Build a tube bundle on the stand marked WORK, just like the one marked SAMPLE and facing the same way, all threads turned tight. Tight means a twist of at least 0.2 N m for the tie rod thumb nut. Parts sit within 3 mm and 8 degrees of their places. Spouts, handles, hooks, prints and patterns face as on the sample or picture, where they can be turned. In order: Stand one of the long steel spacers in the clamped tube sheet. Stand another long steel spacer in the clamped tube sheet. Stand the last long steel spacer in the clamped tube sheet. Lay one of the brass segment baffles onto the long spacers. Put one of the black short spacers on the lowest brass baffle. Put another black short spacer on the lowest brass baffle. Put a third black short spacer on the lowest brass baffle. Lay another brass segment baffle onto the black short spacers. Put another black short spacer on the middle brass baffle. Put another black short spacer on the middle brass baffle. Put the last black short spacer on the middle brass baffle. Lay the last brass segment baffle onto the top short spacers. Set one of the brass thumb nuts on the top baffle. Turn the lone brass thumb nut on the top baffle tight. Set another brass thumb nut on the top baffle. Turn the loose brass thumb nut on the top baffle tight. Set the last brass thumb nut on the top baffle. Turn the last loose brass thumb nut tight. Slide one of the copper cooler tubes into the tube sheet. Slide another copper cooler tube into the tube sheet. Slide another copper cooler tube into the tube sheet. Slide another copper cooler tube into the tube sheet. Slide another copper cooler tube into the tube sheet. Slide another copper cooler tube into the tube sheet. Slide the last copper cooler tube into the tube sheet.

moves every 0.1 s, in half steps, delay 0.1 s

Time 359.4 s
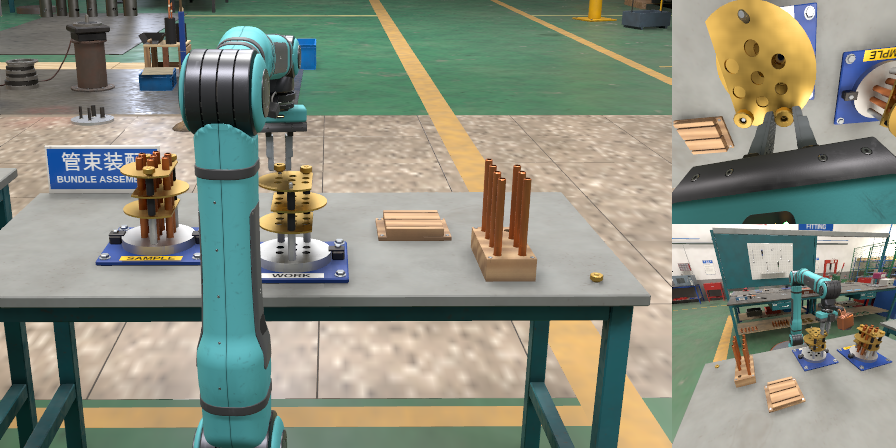C518 R467612699500600501400500493025

R499500496500636500500
R499500496500640500500
R499500496500644500500
R499500496500644500500
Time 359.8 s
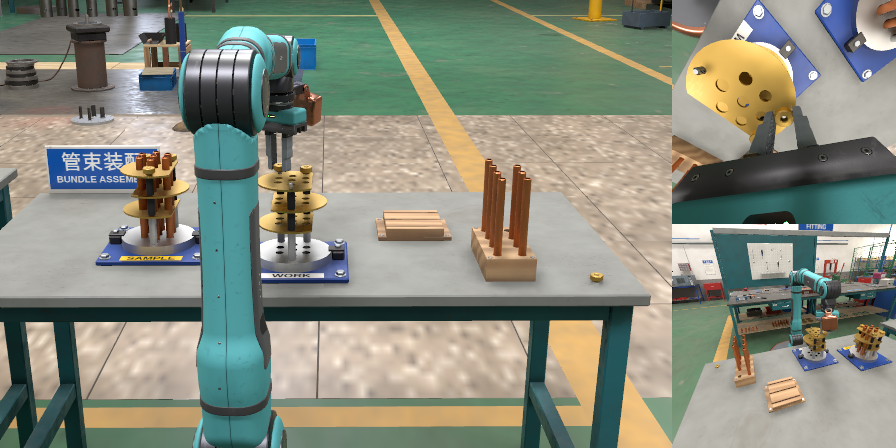C518 R467612699500600501421500561025

R499500496500644500500
R499500496500644500500
R499500496500644500500
R499500496500644500500
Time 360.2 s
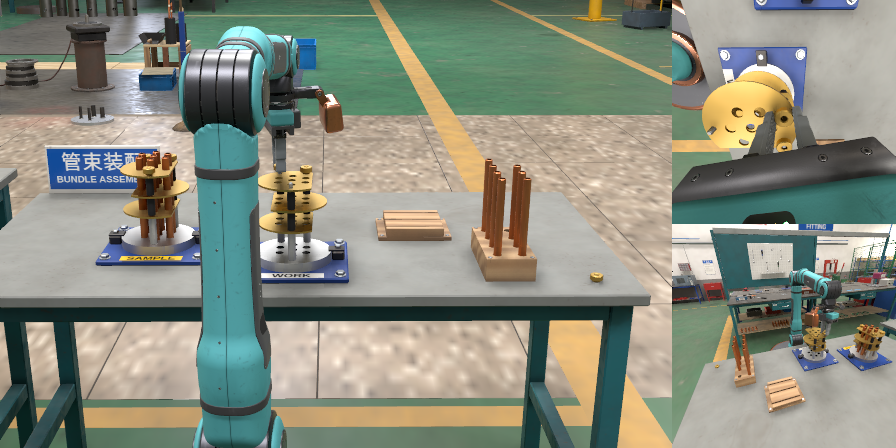C518 R467612699501600501487500599025

R499500496500644500500
R499500496498644500500
R499500494498644500500
R499500494498644500500
